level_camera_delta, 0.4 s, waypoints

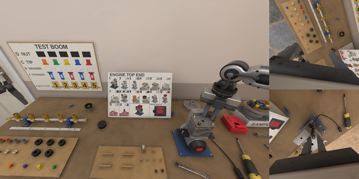R 323 343 311, 0 100 0, 85 0 -52, 19. L -415 230 221, -15 96 25, 63 -10 77, 110. Base. Camera 542, 0 55 83, 100 0 0

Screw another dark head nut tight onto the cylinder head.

R505500500500413500505 L500500500 B500500500
